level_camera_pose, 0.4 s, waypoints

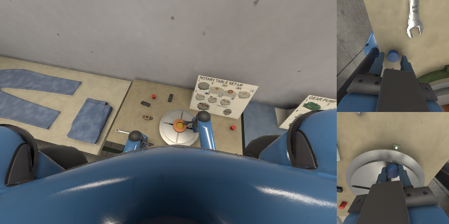R 196 806 241, 0 100 0, 21 0 -98, 33. L -187 866 142, 0 100 0, 54 0 84, 48. Base. Camera 899, 0 91 42, 100 0 0
R549701310500600500521500402033 L453717285500600500554500584048 B500500500

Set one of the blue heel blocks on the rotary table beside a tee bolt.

R549703310500600500521500402001 L453721285500600500553500585047
